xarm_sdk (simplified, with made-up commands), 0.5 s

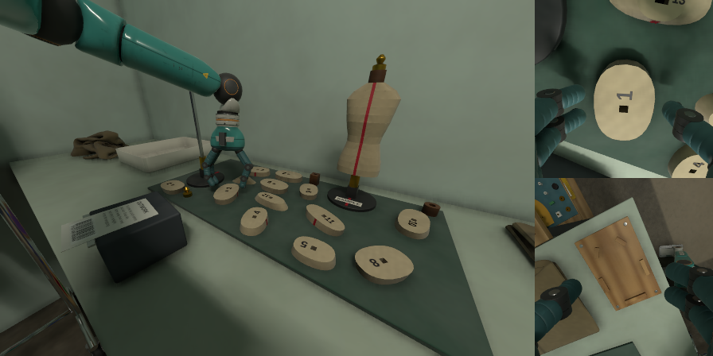R 364 -398 1091, 0 0 -100, -100 8 0, 72, tips 0 -46 146, 12 44 146, -12 44 146. L 358 492 845, -14 -10 -98, 68 -73 -2, 66, tips 0 42 145, 12 -41 147, -12 -41 146. Base. Head 52 24. Camera 165 73 1053, 57 72 -40, 78 -62 0
right.set_servo_cartesian([363.5, -398.4, 1091.2, -179.9, -0.1, -94.9])
right.set_gripper_position(488)
right.move_thumb(0.0, -45.8, 145.6)
right.move_index(11.5, 43.7, 146.5)
right.move_middle(-11.5, 43.7, 146.5)
left.set_servo_cartesian([358.2, 491.9, 844.9, -178.7, 10.0, 42.9])
left.set_gripper_position(447)
left.move_thumb(0.0, 42.4, 145.5)
left.move_index(11.5, -41.0, 146.7)
left.move_middle(-11.5, -41.2, 146.5)
base.move(0.0, 0.0, 0.0)
head.move(51.6, 23.8)

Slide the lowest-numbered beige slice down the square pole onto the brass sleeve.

right.set_servo_cartesian([363.5, -398.5, 1091.3, -179.9, -0.1, -94.8])
right.set_gripper_position(490)
right.move_index(11.5, 44.1, 146.5)
right.move_middle(-11.5, 44.1, 146.5)
left.set_servo_cartesian([356.2, 489.5, 825.3, -178.6, 10.1, 43.4])
left.set_gripper_position(379)
left.move_thumb(0.0, 37.4, 145.4)
left.move_index(11.5, -36.0, 146.7)
left.move_middle(-11.5, -36.2, 146.5)
base.move(0.0, -0.1, 0.0)
